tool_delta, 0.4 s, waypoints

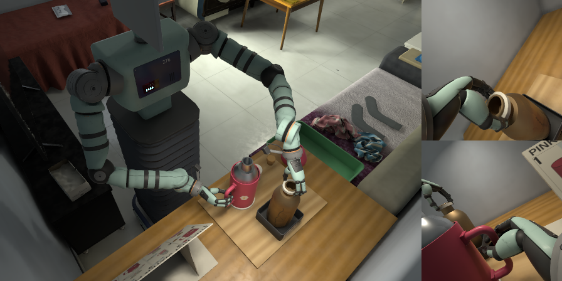R 91 992 589, 93 26 26, 27 0 -96, 5, tips 13 30 105, 18 48 105, 3 48 105. L 293 862 551, 1 100 1, -44 0 90, 51, tips 13 -7 105, 18 -70 105, 4 -70 105. Base. Camera 1924, 1 75 66, 100 -2 0

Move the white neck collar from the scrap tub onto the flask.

R500500500500500500499t500501500m500499500 L514527458499500531485t500484499i500509499m500507499 B500500500
